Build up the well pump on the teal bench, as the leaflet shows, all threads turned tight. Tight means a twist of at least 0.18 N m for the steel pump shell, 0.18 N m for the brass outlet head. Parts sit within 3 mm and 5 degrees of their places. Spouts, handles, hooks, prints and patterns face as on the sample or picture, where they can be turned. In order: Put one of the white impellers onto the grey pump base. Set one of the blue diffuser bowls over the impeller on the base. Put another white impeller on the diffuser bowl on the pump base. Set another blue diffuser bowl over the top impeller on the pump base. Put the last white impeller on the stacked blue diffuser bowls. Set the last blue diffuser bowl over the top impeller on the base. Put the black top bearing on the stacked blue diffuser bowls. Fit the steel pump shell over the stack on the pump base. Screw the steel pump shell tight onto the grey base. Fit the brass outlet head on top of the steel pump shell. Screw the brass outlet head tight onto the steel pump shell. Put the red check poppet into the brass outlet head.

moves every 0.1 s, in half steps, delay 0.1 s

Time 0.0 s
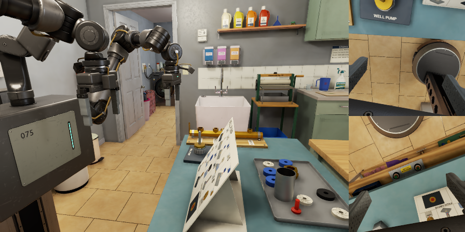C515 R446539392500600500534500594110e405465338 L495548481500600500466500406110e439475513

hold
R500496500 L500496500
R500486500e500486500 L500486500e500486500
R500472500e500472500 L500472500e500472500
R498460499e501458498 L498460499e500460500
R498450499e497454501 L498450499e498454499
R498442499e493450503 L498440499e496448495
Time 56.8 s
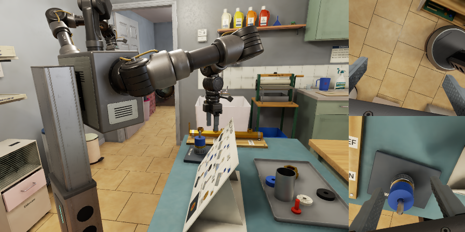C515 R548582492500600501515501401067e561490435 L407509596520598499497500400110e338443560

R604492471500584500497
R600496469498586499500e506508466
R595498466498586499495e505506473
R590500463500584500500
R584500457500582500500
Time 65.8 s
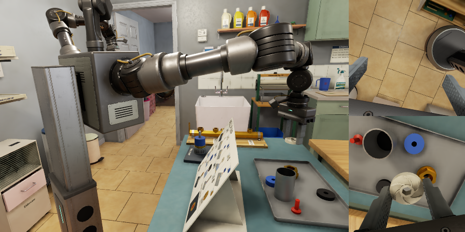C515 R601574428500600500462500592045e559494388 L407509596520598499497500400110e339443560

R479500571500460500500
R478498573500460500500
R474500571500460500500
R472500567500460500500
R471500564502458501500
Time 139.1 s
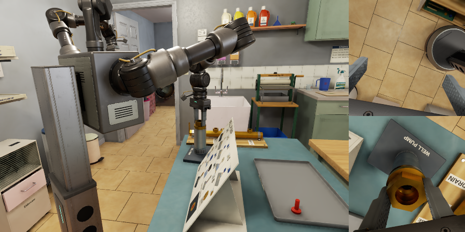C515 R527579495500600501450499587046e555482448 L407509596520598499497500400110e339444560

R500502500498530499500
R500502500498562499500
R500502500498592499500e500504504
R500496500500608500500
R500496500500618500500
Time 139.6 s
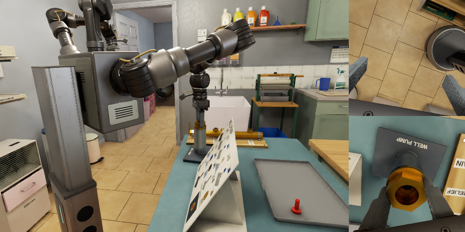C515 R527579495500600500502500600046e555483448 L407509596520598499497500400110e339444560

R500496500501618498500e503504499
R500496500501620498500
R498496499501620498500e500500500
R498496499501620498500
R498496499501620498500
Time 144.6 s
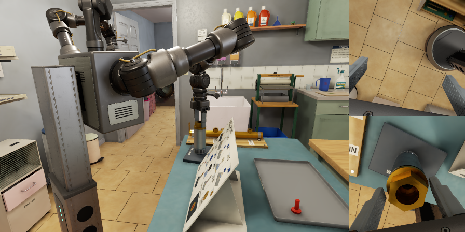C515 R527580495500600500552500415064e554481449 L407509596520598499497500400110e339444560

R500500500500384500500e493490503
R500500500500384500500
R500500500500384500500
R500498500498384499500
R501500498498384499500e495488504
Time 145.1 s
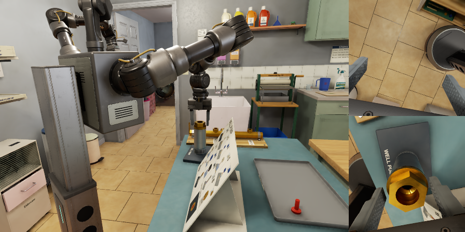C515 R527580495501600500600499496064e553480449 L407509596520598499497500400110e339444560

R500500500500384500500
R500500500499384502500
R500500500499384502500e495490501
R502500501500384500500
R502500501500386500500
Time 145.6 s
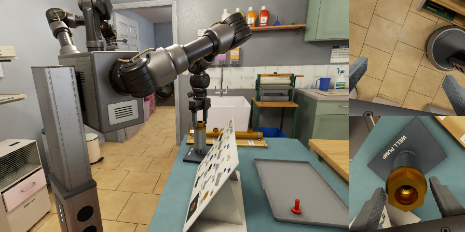C515 R527580496500600500559500581064e552477450 L407509596520598499497500400110e339444560

R500498500500400500500
R500500500500420500500
R500500500500450500500
hold
hold
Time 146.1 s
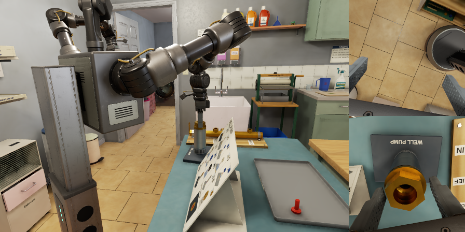C515 R527580496501600500505500600064e552477450 L407509596520598499497500400110e339444560

hold
R499500497500500500474
R499500495500504500500
R500500496500528500500e499496497
R501500498500558500500
R500500500500588500500
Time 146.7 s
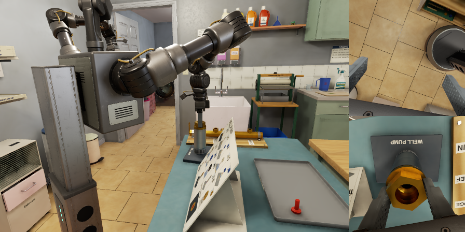C515 R527580495501600500523500597047e552476450 L407509596520598499497500400110e339444560

R500500500500604500500
R500500500500614500500e503504499
R500500500500616500500
R500500500501616498500
R500500500501616498500
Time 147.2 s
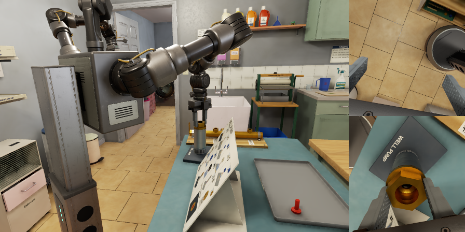C515 R527580495500600500592500540047e553479449 L407509596520598499497500400110e339444560

R500500500501616498500e503504499
R500500500501616498500
R500500500501614498500
R500500500501614498500
R500500500501614498500e503504499
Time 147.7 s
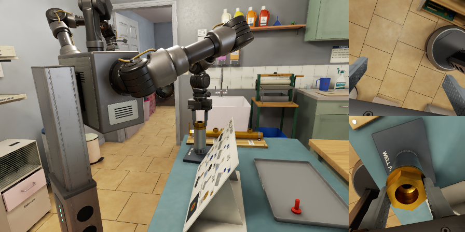C515 R527580495500600500584500446047e554481449 L407509596520598499497500400110e339444560

R500500500501616498500
R503500499501616498500
R503500499501616498500e501504498
R503500499499614497500
R503500499499614497500
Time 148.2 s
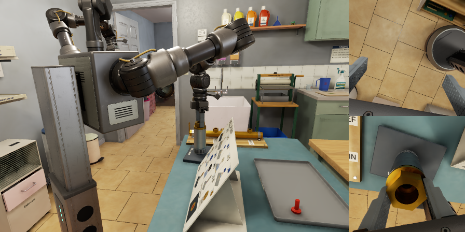C515 R527580495500600500502500400047e555482448 L407509596520598499497500400110e339444560

R501500498499616497500
R501500498501616498500e502504501
R501500498501616498500
R501500498499616497500
R501500498498616499500
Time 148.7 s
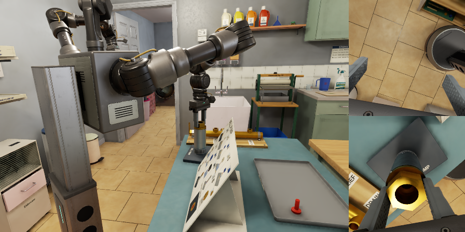C515 R527580495500600500418500443047e556485448 L407509596520598499497500400110e339443560

R501500498498616499500e501506503
R501500498498616499500
R501500498498614499500e498500503
R501500498498600499500
R501500498498580499500
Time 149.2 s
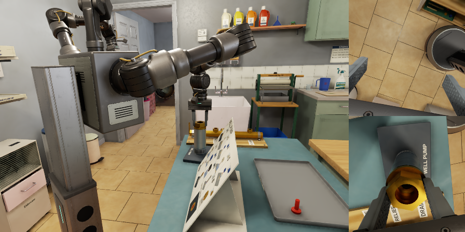C515 R527580495500600500406500534047e556486448 L407509596520598499497500400110e339444560

R501500498498548499500
R501500498498520499500
hold
hold
R501500498498500499517
hold
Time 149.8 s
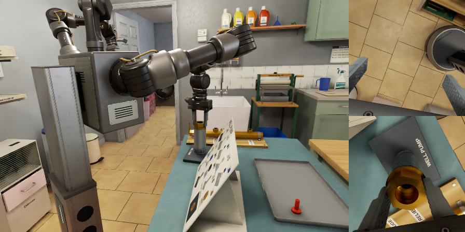C515 R527580495500600500415500553047e557487448 L407509596520598499497500400110e339444560

hold
hold
R498498499500496500500
R498498499500472500500
R500500500500442500500
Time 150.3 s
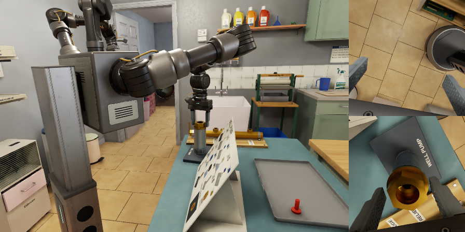C515 R527580495500600500414500551064e557487448 L407509596520598499497500400110e339444560

R500500500500414500500e496492502
R500500500500396500500
R500500500500386500500
R500500500500384500500e496492502
R500500500500384500500
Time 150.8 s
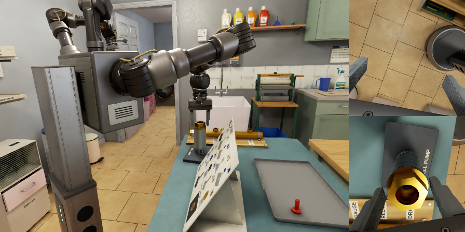C515 R527580495501600500403501474064e556485448 L407509596520598499497500400110e339444560

R500498500500384500500
R500500500500384500500e497492501
R500500500500384500500
R500500500498384499500
R500500500498386499500e495490504
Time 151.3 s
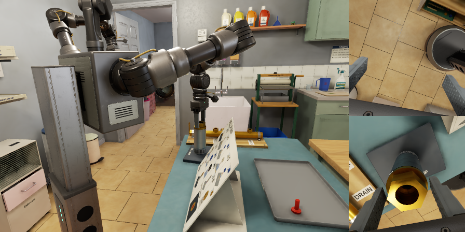C515 R527580495500600500468500405064e555483448 L407509596520598499497500400110e339444560

R501500498500386500500
R501500498500384500500
R500498500500382500500e493488503
R500498500500384500500
R500500500500386500500
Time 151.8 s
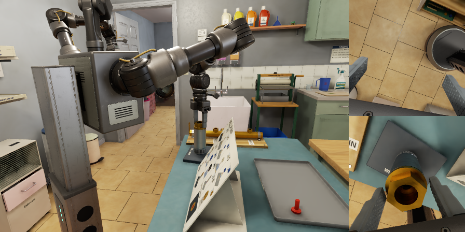C515 R527580495501600500561500421064e554481449 L407509596520598499497500400110e339444560

R498500499499384502500
R500500500498382499500e495490504
R500500500500384500500
R500500500500384500500
R498500499499384502500e493488503
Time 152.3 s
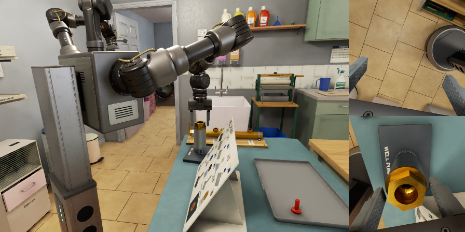C515 R527580495501600500600499507064e554480449 L407509596520598499497500400110e339444560

R500500500500384500500
R501500498500384500500
R500498500500384500500
R501498498500386500500
R500500500500398500500e493488503
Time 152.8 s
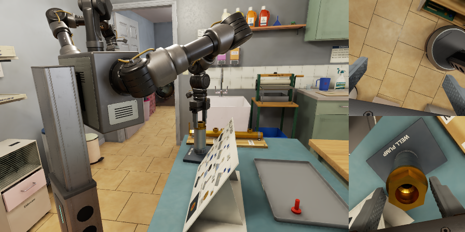C515 R527580495501600500550499587064e552477450 L407509596520598499497500400110e339444560

R500500500500418500500
R500500500498452499500
hold
R500500500500496500500
hold
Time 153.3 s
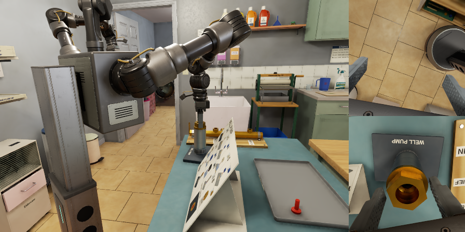C515 R527580495501600500504500600064e551476450 L407509596520598499497500400110e339444560

hold
hold
R499500497500500500474
hold
R500500500
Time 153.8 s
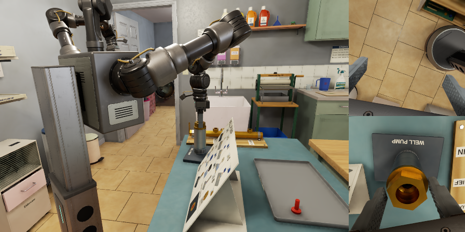C515 R527580495501600501503499600047e552476450 L407509596520598499497500400110e339444560

hold
hold
hold
R500500500500516500500
R500500500500544500500
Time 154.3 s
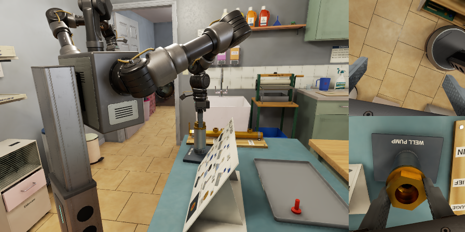C515 R527580495501600500506499600047e552476450 L407509596520598499497500400110e339444560

R500500500500574500500
R500500500500598500500
R500500500500612500500e503506499
R500500500500618500500
R500500500500618500500
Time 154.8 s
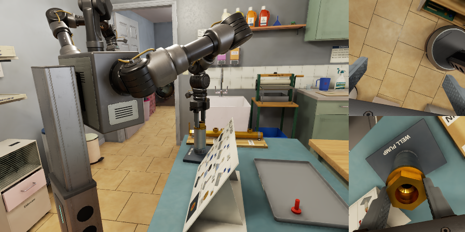C515 R527580495501600500576499565047e553478450 L407509596520598499497500400110e339444560

R500500500500618500500e505510499
R500500500500618500500
R500500500500618500500e504504498
R500500500501616498500
R502500501501618498500
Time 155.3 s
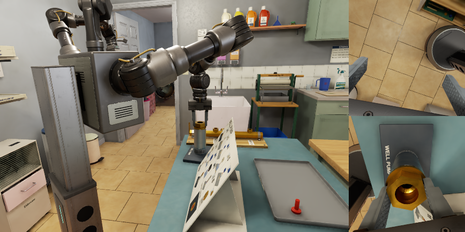C515 R527580495500600500596500471047e554480449 L407509596520598499497500400110e339444560

R502500501501618498500e504506498
R502500501501618498500
R503500499501618498500
R503500499501618498500e504506498
R503500499501608498500
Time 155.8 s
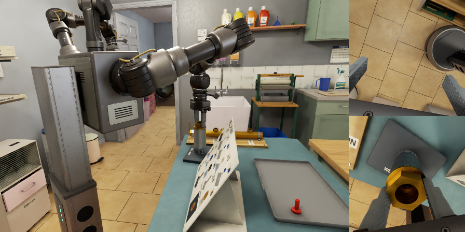C515 R527580495500600500528500404047e555483449 L407509596520598499497500400110e339444560

R503500499501594498500
R503500499501578498500
R503500499501566498500
R503500499499560497500e498498503
R503500499499556497500
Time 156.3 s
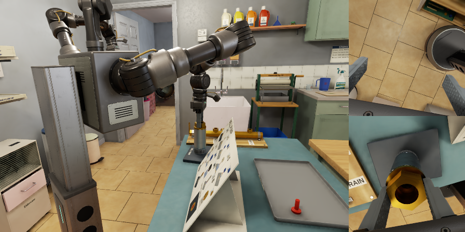C515 R527580495500600500462500407047e556484448 L407509596520598499497500400110e339444560

R503500499499556497500
R503500499499556497500
R503500499499554497500
R503500499499554497500e498498503
R501500498499556497500
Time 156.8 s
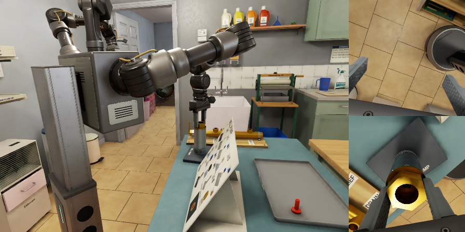C515 R527581495500600500424500435047e556485448 L407509596520598499497500400110e339444560

R501500498499556497500
R501500498499556497500
R501500498499556497500
R501500498499556497500
R501500498499554497500e497494505
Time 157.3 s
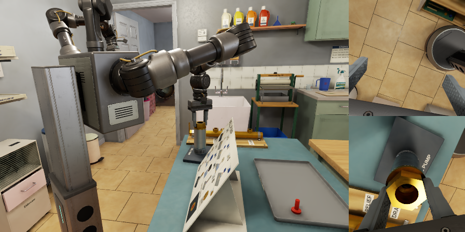C515 R527581495500600500403500477047e556486447 L407509596520598499497500400110e339444560

R501500498499554497500
R501500498499554497500
R501500498498556499500
R501500498498556499500
R501500498498556499500
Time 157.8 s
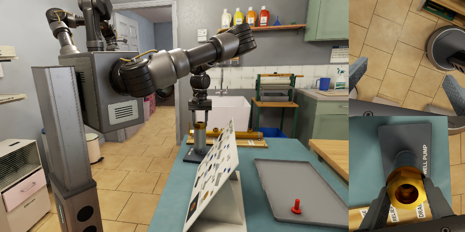C515 R527581495500600501403500524047e557487447 L407509596520598499497500400110e339444560

R501500498498556499500
R501500498498544499500
R500500500500492500500
hold
hold
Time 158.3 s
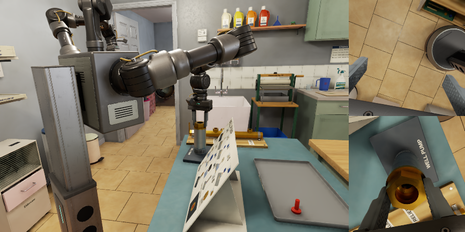C515 R527581495500600501408500540047e557488447 L407509596520598499497500400110e339444560

hold
hold
R500500500500498500517
hold
hold
hold
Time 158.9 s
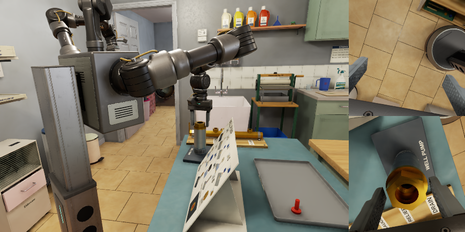C515 R527581495500600501408500538064e557488447 L407509596520598499497500400110e339444560

R500500500500496500500
R500500500500478500500
R500500500500454500500
R500500500500430500500e497490501
R500500500500416500500
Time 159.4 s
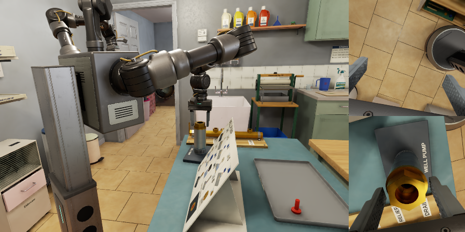C515 R527581495500600501401500512064e557487447 L407509596520598499497500400110e339444560

R500498500501408498500
R498500499501410498500
R500500500500420500500
R501500498500434500500e497492501
R501500498500460500500
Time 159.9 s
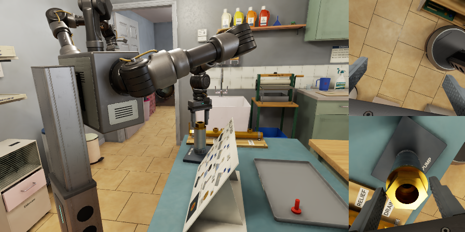C515 R527581495500600501416500445064e556486448 L407509596520598499497500400110e339444560

hold
hold
R500500500500500500500
hold
hold
R500500500500500500474
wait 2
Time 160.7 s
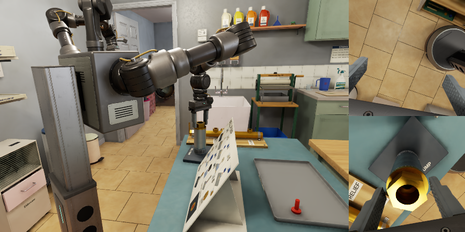C515 R527581495500600501421500439064e556485448 L407509596520598499497500400110e339444560

hold
hold
hold
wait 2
R500498500500506500500
R500498500500512500500
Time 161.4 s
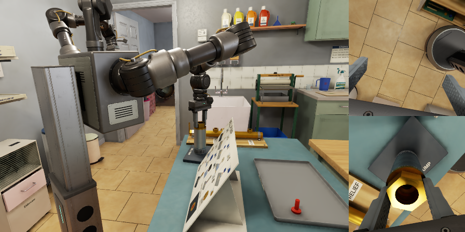C515 R527581495500600501420500440047e556485448 L407509596520598499497500400110e339444560

R500498500500516500500
R500498500500516500500
R500498500500516500500
R502498501500516500500
R502498501500512500500
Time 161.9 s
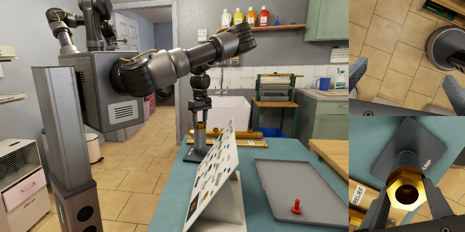C515 R527581495500600501413500450046e556486448 L407509596520598499497500400110e339443560

R500498500500508500500
R500498500500506500500
R500500500500506500500
R500500500500506500500
R500500500500506500500
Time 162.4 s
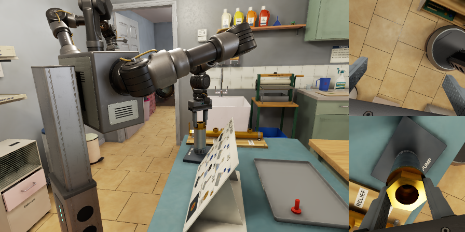C515 R527581495500600501411500454046e556486448 L407509596520598499497500400110e339443560

R502500501500508500500
hold
R500500500500506500500
R500500500500506500500
R502500501500506500500
